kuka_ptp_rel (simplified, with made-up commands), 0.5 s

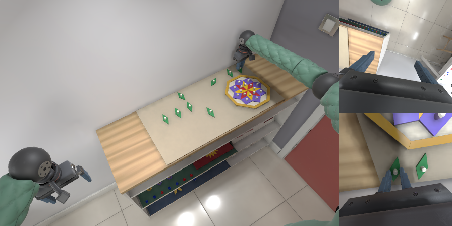R joints 58 50 -55 52 69 -84 -3, 901 -695 33, 0 0 -100, 1 100 0, 23. L joints 82 73 -75 122 92 -97 49, 626 395 324, 0 0 -100, 0 100 0, 110. Torso joints 801. Base. Camera 264 186 990, 51 -26 -82, -55 -83 -8

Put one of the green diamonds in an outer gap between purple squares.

R: PTP_REL {A1 -0.19, A2 -0.19, A3 0.03, A4 -0.34, A5 -0.07, A6 0.31, A7 -0.16}
